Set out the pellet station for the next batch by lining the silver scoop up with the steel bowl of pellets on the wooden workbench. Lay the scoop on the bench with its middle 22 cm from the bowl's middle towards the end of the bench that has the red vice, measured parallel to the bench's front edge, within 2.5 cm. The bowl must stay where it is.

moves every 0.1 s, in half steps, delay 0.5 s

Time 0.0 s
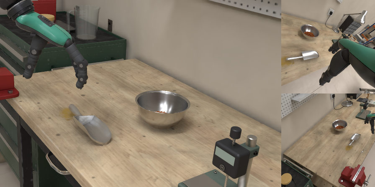C523 R453587484500600500599500483119t521486652i530630654m506630655

hold
R503504504500496500500t500504501i500495501m500495500
R508510511500490498500
R513516520500484498500t500504501i500494500m500495500
R518522527502480498500t500505500i500496500m500495500
R523528531501474496500t500506501m500499500
R528534534501470496500t500516502i500492502m500495500
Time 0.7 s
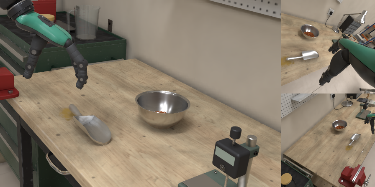C523 R453587485500600500599500484119t521487652i530629654m506630655

R528536536501468494500t500503501i500497501m500498500
R528538538503466493500t500508501i500493501m500496500
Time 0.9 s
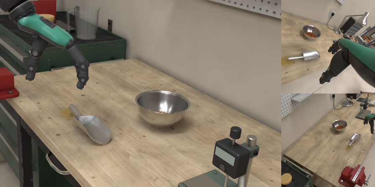C523 R454589487501600500600499490113t521490653i530623655m506625654

R526540536503466493500t500493499i500504499m500501500
R528540534501468494500m500501500
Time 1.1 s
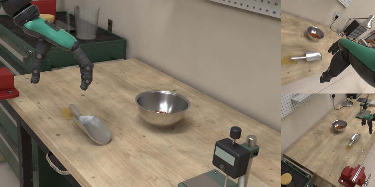C523 R456591489501600500600499497108t522493653i530621655m506623654

R526540534501468494500
R526540534503466495500t500497499
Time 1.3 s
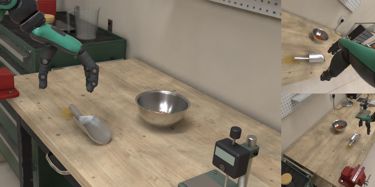C523 R459595493502600501600497509097t521501655i530617656m506621654

R523538531503470495500
R520532525501476496500
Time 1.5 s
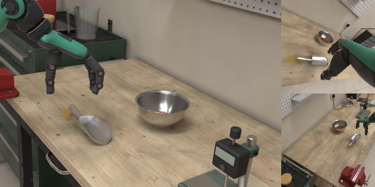C523 R463600499505600502597495526095t521502655i530616656m506620654

R515524518501482496500
R510518513501486496500
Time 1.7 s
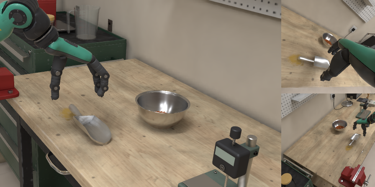C523 R466604502506600502594494534103t521497654i530620655m506621654

R505512507502492498500
hold
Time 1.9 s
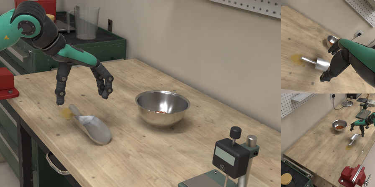C523 R469609506507600504587492548105t521495653i530620655m506621654

hold
R500502500m500499500
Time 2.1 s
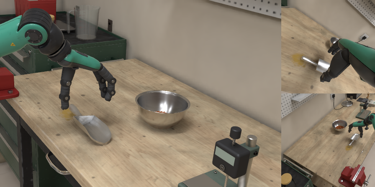C523 R470612508508600505584491553105t521495653i530620655m506621654

R500514500t500505500i500496500m500495500
R500526500500498500500
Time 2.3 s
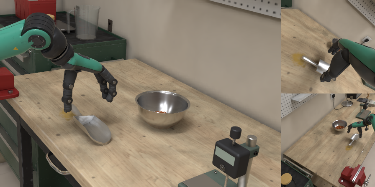C523 R471614510508599506581490557105t521495653i530620655m506621654

R500540498t500505500i500496500m500495500
R500550498t500504500i500497500m500495500
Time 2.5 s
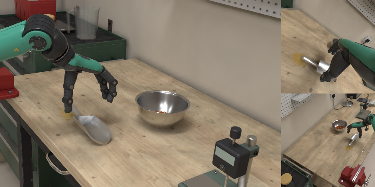C523 R471614510509599506581490558105t521495653i530620655m506621654

R500548500t500504500i500497500m500495500
R500538500t500504500i500497500m500495500
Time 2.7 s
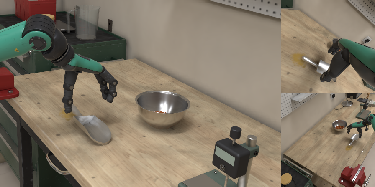C523 R472614510509599506581489557105t521495653i530620655m506621654

R500526500t500504500i500497500m500495500
R500516500t500504500i500497500m500495500
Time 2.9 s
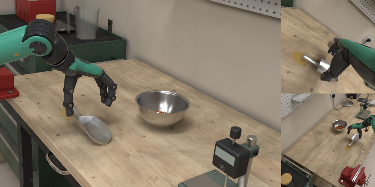C523 R472619510508599506581490558096t521500653i530616655m506616654

R500508500t500504500i500496500m500495500
Rt500504500m500495500
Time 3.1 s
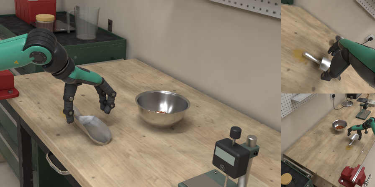C523 R471624510508599506581490558092t521502653i530615655m506614654

Rt500504500i500496500m500495500
Rt500504500i500496500m500495500
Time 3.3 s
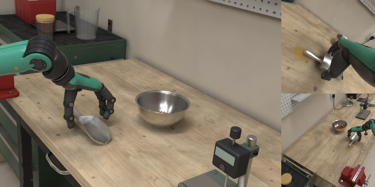C523 R472628510508599506581490558086t521505653i530612655m506610654

Rt500504500i500496500m500495500
Rt500504500i500496500m500495500
